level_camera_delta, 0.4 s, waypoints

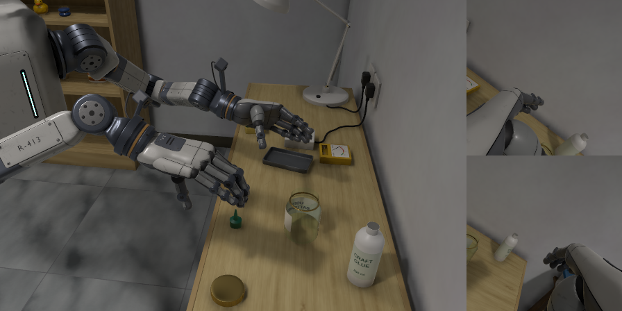R -32 412 508, 39 92 -8, 89 -40 -21, 89, tips 15 -5 124, 21 98 125, 4 99 125, -12 100 122, -28 99 105. L 111 434 736, 44 30 -85, -89 0 -46, 96, tips 15 12 123, 21 -106 124, 4 -106 125, -13 -107 122, -28 -104 102. Camera 642, 0 55 84, 100 0 0

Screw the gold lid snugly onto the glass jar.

R500600500t500500500i500501500m500501500r500500500l500501500 L501600500i500500500m500500500r500500500l500500500
